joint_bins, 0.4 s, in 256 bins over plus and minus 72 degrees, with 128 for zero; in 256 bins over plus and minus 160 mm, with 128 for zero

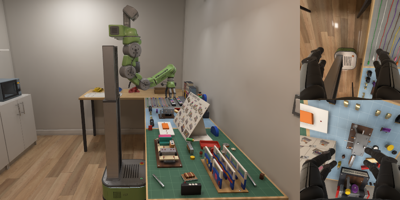R joints -31 -14 55 76 110 159 37, 408 0 999, 0 -1 -100, -26 97 -1, 73, tips 18 -44 147, 18 45 146, -18 44 147, -18 -45 146. L joints 92 -26 65 77 68 -157 157, 68 549 1006, 0 -1 -100, 100 1 0, 126, tips 18 74 147, 18 -74 147, -18 -74 147, -18 74 147. Torso joints 829. Base. Camera 174 -1763 1407, 3 97 -24, 100 -3 0

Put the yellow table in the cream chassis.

106 155 103 120 142 112 139 149 128 128 128 128 128 128 128 128 128 128 128 128 128 128 128 128 128 128 128 255 128 128 128 128 128 128 128 128 128 128 128 128 128 128 128 128
